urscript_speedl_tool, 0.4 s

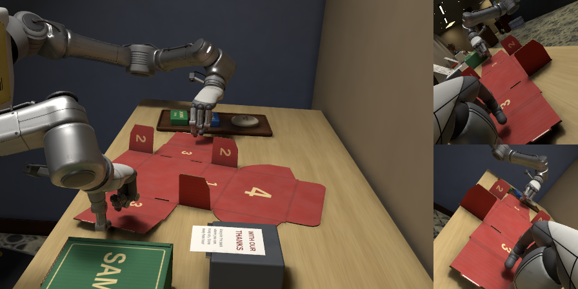R -169 448 789, 5 98 20, 28 -21 94, 21, tips 15 22 124, 18 73 124, 7 47 80, -11 44 71. L -28 448 1277, -6 98 -20, 27 21 94, 21, tips 15 -23 124, 18 -73 124, 7 -47 80, -11 -43 72. Base. Camera 473, 2 35 94, 100 -6 0

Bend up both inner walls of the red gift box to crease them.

speedl(in_tool([0.002, 0.078, -0.069, -0.15, 0.00, 0.00]), a=5) # right
rq_move(242) # right
set_thumb([0.005, 0.014, -0.005]) # right
set_index([0.000, 0.000, 0.000]) # right
set_middle([0.000, 0.000, 0.000]) # right
set_ring([0.000, 0.000, 0.000]) # right
speedl(in_tool([0.001, -0.078, -0.069, 0.13, 0.00, -0.01]), a=5) # left
rq_move(242) # left
set_thumb([0.003, -0.014, -0.005]) # left
set_index([0.000, 0.000, 0.000]) # left
set_middle([0.000, 0.000, 0.000]) # left
set_ring([0.000, 0.000, 0.000]) # left
set_base([0.000, 0.000, 0.000])
